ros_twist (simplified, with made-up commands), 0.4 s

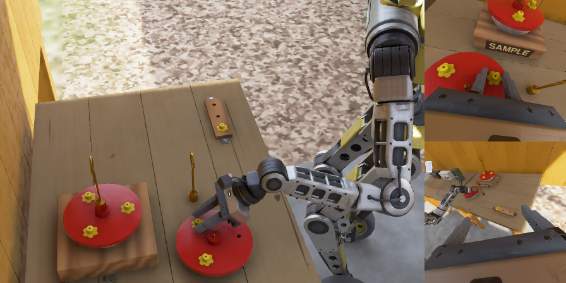R 342 -82 356, 42 78 -47, 87 -49 -4, 110. L 424 559 55, 73 31 -61, 39 -92 0, 34. Base. Camera 214 1278 1022, 18 -70 -69, -97 -25 0

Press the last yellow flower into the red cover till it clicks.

right_twist: {linear: {x: 0.000, y: 0.000, z: 0.000}, angular: {x: 0.00, y: 0.00, z: 0.00}}
right_gripper: {position: 0.110}
left_twist: {linear: {x: -0.003, y: -0.001, z: 0.007}, angular: {x: 0.00, y: 0.00, z: 0.00}}
left_gripper: {position: 0.034}
cmd_vel: {linear: {x: 0.000, y: 0.000}, angular: {z: 0.000}}
